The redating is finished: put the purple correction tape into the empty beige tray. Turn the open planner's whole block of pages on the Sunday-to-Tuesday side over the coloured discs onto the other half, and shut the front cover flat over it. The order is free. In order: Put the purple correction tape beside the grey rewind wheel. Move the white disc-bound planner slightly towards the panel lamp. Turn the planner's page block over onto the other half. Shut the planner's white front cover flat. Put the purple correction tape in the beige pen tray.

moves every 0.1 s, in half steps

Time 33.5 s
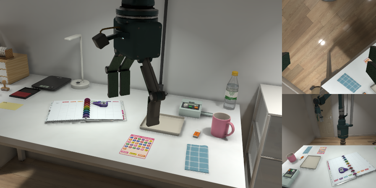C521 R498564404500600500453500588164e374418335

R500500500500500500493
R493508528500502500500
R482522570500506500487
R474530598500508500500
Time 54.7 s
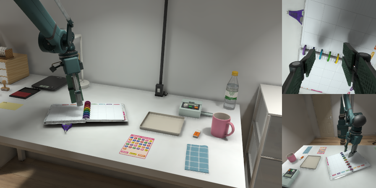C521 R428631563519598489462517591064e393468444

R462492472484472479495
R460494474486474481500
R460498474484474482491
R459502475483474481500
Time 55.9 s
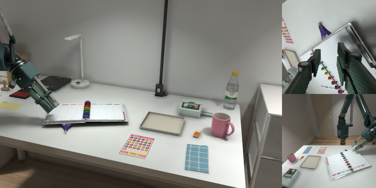C521 R401630547566574489436564543039e363468445

R457502476486476481496
R460506476486474481500
R463508477484474482500
R469512480484476482500
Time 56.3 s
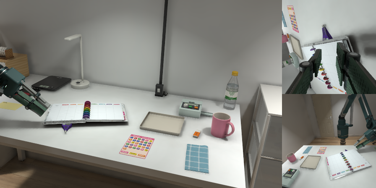C521 R392632542578562497440577523035e353470446

R473516484486476481500
R477522486486476481500
R481526488486476481500
R484528491486476481500
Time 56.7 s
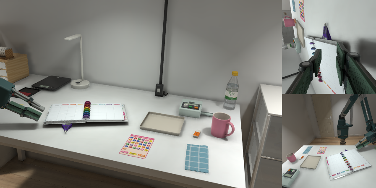C521 R388637539586550507450586503035e344476449

R485526489485478484500
R491516492492486491500
R496504498
hold
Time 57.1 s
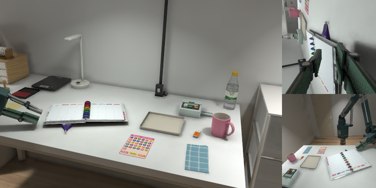C521 R386640537588545513456589494035e340480451

R501500501499502501500
hold
R500504500
R501514499
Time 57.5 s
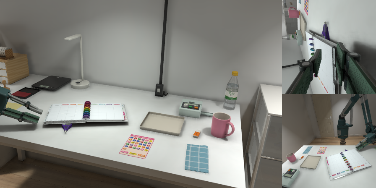C521 R386640537588545512455589494035e340480451

R504526502
R507526502
R508522500
R511512501
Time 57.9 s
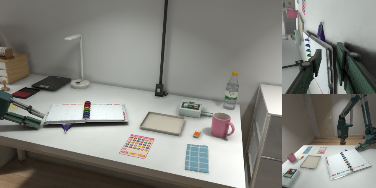C521 R388645538588545512455589494035e340485454

R511506503
R515502502
R518502502
R518500502
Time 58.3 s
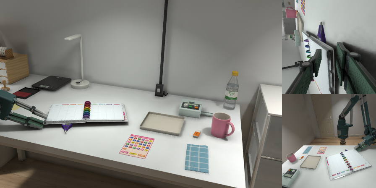C521 R391646538588545512455589494035e342485455

R517500504
hold
hold
R500498500
hold
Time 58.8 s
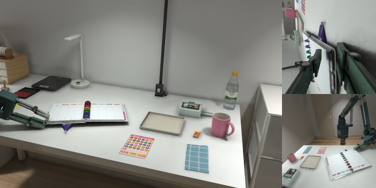C521 R393646538588545512455589494035e344485455

hold
R499494499
R497490500
R497484500
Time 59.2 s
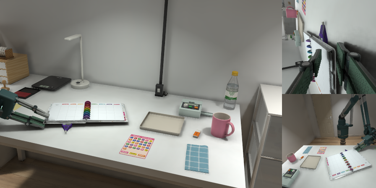C521 R393645538588545512455589494035e344484455

R500482500
R501474499
R503470500
R506464500
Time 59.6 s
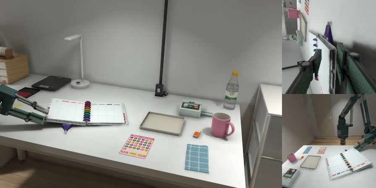C521 R393639538588546512455589494035e345480452

R510458502500500500500
R515450502500500508500
R520448504498498518500
R527446503497498527500
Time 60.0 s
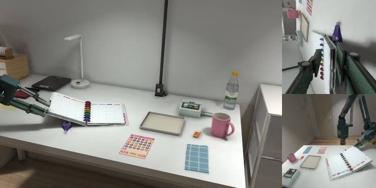C521 R396629539584552511448585493035e350468444

R532446503497498532500
R537446505495498534500
R541448507497498535500
R545452508497500535500
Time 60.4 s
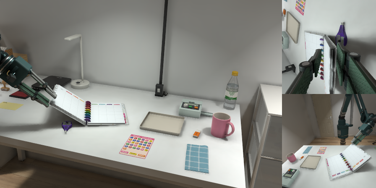C521 R403617540568573508428568490035e363452428

R549454507497500535500
R552462510498498534500
R556468509498498534500
R557474516498498534500
